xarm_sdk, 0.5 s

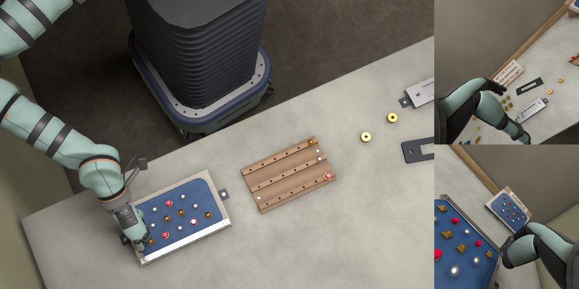R 531 -450 65, 24 -3 -97, 96 -14 24, 0, tips 24 44 70, 14 45 106, 5 37 68. L 494 264 295, 0 0 -100, -100 0 0, 81, tips 13 10 103, 18 -89 104, 3 -90 105. Base. Camera 702 -375 1265, -21 13 -97, 54 84 0
right.set_servo_cartesian([530.6, -449.6, 65.3, 166.2, -0.1, 81.8])
right.set_gripper_position(0)
right.move_thumb(24.3, 44.2, 70.4)
right.move_index(13.8, 44.8, 105.9)
right.move_middle(5.2, 37.4, 68.2)
left.set_servo_cartesian([494.0, 264.3, 295.0, 179.9, 0.0, -90.0])
left.set_gripper_position(850)
left.move_thumb(12.7, 10.3, 103.3)
left.move_index(17.8, -89.0, 104.3)
left.move_middle(3.5, -89.5, 105.3)
base.move(0.0, 0.0, 0.0)

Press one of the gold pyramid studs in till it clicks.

right.set_servo_cartesian([534.0, -446.5, 50.2, 166.2, -0.1, 81.8])
right.move_thumb(17.7, 37.1, 67.2)
right.move_index(14.0, 40.3, 104.5)
right.move_middle(5.4, 36.6, 62.1)
left.set_servo_cartesian([494.2, 264.2, 295.0, 179.9, -0.1, -90.0])
base.move(0.0, 0.2, 0.0)
